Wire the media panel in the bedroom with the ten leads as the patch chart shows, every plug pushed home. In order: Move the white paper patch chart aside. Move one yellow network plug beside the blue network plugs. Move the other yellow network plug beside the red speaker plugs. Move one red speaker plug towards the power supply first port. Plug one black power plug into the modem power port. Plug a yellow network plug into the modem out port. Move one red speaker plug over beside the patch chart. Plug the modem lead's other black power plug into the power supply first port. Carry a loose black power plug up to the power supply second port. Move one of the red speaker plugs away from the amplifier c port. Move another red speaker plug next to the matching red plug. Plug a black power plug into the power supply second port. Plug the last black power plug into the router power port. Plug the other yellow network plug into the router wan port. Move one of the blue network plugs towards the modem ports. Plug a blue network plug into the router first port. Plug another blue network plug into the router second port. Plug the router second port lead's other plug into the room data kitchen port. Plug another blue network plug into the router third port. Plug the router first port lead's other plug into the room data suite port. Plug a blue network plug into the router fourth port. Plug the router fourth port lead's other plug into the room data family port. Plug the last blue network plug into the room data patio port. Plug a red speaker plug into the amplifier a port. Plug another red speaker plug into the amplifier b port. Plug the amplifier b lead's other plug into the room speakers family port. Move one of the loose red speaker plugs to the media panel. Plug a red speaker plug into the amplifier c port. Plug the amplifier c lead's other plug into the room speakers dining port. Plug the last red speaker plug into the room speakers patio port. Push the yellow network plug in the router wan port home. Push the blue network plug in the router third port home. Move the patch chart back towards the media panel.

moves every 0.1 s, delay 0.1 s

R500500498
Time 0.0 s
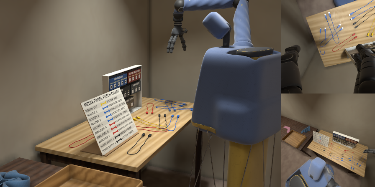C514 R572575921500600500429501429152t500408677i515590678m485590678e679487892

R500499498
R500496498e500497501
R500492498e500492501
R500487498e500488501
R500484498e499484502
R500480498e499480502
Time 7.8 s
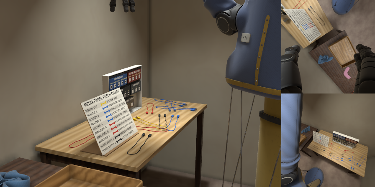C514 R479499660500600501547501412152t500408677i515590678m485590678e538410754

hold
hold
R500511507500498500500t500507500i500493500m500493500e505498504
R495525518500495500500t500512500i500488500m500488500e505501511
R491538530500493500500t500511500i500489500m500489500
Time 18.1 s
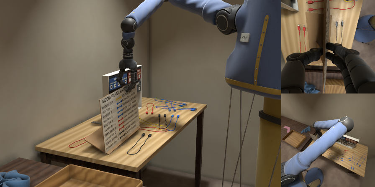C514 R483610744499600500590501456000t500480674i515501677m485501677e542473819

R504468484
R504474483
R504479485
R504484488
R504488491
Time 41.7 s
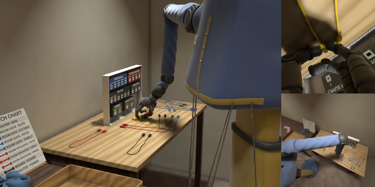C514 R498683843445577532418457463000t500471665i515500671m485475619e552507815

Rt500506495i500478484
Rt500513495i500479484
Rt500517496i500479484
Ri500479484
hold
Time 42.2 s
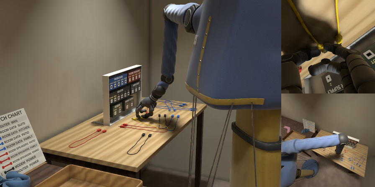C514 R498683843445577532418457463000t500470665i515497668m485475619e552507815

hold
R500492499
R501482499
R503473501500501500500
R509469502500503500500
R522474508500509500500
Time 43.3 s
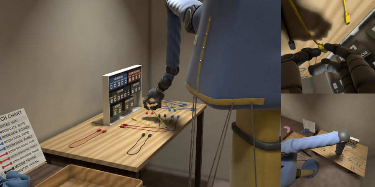C514 R516669851455577546411456488000t500470665i515497669m485475619e556491814

R548499513501521499500
R549499511501521500500
R549500508500521500500e505498500
R550500507500521499500e506498500
R550500504500521499500e506501501
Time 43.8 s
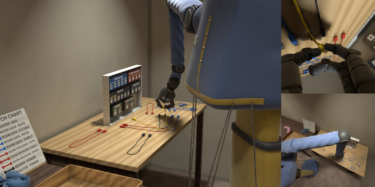C514 R545668859477577559414456524000t500470665i515497669m485475619e558489814

R550500503501521499500
R550501501500521499500
R549502500500521499500
R548505501500520499500
R545511500500519499500
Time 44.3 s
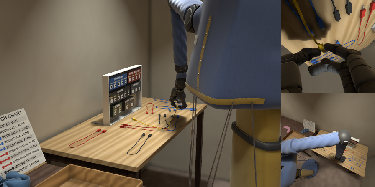C514 R569668861498577563427456552000t500470665i515497669m485475619e559489814

R530520500500513499500
R515526499500507499500
R504525499
R500519499
R500513498
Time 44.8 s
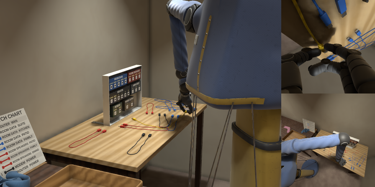C514 R583678862511577562438456565000t500470665i515497669m485475619e557499815

R500509498
hold
hold
hold
Rt500499500i500516509
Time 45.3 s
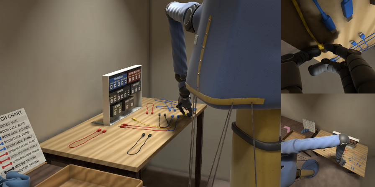C514 R583682861511577562438456565000t500470665i515497669m485475619e556503816

Rt500499500i500522510
Rt500499500i500526510
Rt500500501i500518507
Rt500501500i500501501
Ri500492499
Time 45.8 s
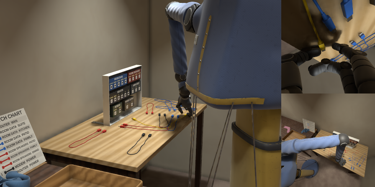C514 R583682861511577562438456565006t500470665i515522680m485475619e556503816

Ri500490497
hold
Ri500497499
hold
hold
R500486499
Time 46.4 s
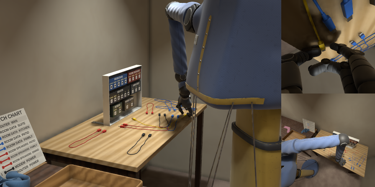C514 R583682861511577562438456565001t500471665i515513678m485475619e556503816

R496471498501498500500
R481464494501493500500
R463469488500486500500
R450481485500481500500
R443493483500479500500
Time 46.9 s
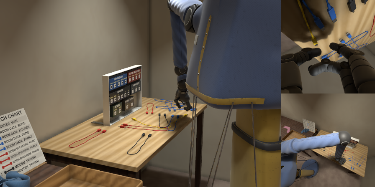C514 R574669859505577564431456558001t500471665i515513678m485475619e559490814

R439500482500478501500
R438501482500478501500
R439500482500477501500
R439499482500477501500
R440499482500477501500
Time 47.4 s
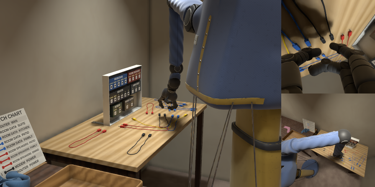C514 R539667849479577560413457525001t500471665i515513678m485475619e558488814

R439499482500477501500e501506501
R439500482500477501500e500506501
R439500483499477501500
R439502483499477501500
R442506484500478501500
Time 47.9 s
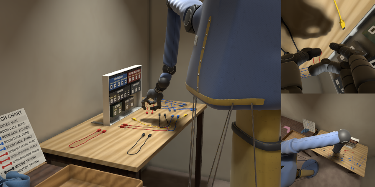C514 R510667841459577548410457492001t500471665i515513678m485475619e557489814

R456516486500483501500
R473525491500489501500
R488525496
R496519498
R500509499
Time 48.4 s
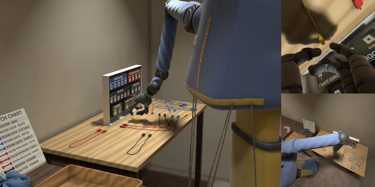C514 R490675835448577536415457470000t500471665i515513678m485475619e554500815

R502503498
hold
R501500499
Rt500501504
hold
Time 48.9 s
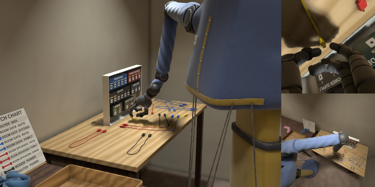C514 R490678835447577536415456470000t500471665i515513678m485475619e553503815

Rt500501504
hold
Rt500500501
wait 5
R501504499499500500500
R502508499
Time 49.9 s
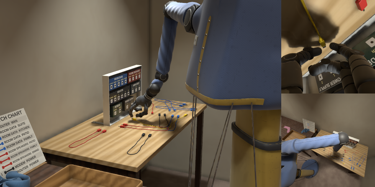C514 R489678835447577536415456470000t500471670i515513678m485475619e553503815

R502511499
R501510500
R501507500
R501504499
hold
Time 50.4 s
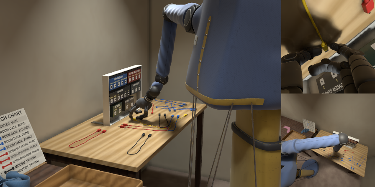C514 R490682835448577536415456470000t500472670i515513678m485475619e552507815

R501502498t500502496
Rt500501496
Rt500499496
Rt500499500
Rt500499503
R501500500t500500504
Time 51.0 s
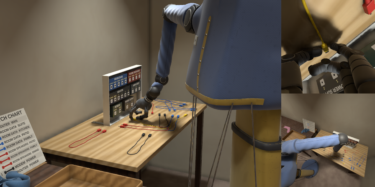C514 R490683835448577536415456470000t500472666i515513678m485475619e552507815

hold
R501501499t500501501
Rt500501498
Rt500502496
Rt500499496
R501501499t500499500
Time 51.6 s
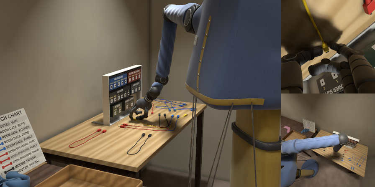C514 R490683835448577535415456470000t500475666i515513678m485475619e552508815

R501501499t500498503
Rt500498504
hold
Rt500498502
Rt500499500
